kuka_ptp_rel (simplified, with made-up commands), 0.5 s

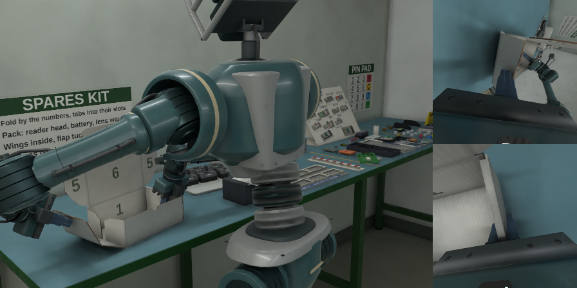R joints 43 33 -72 113 -149 89 -109, 418 -102 822, 35 -1 -94, 0 -100 1, 9. L joints 48 69 -71 90 139 -61 -7, 419 254 900, 1 -85 -53, 0 -53 85, 0. Torso joints 424. Base. Camera -562 891 1346, 60 -77 -22, -79 -61 -2

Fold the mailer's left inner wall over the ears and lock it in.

R: GRIP(7.4)
L: PTP_REL {A1 -1.91, A2 -3.25, A3 -0.37, A4 0.23, A5 -2.79, A6 3.80, A7 1.02}
L: GRIP(0.2)
